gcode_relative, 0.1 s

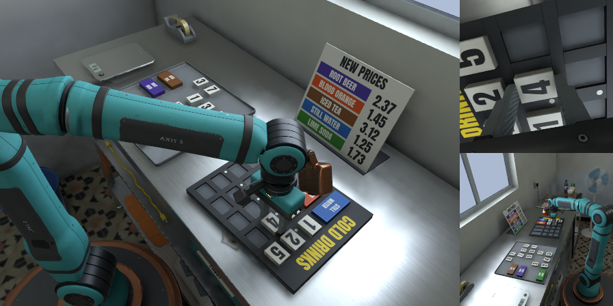R 425 -340 35, 0 -1 -100, -2 100 -1, 43. Camera 32 -649 730, 46 54 -70, 76 -65 0

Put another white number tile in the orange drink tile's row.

G91 G1 X0.0 Y0.0 Z0.0 A0.0 B0.0 C0.0 S57.6
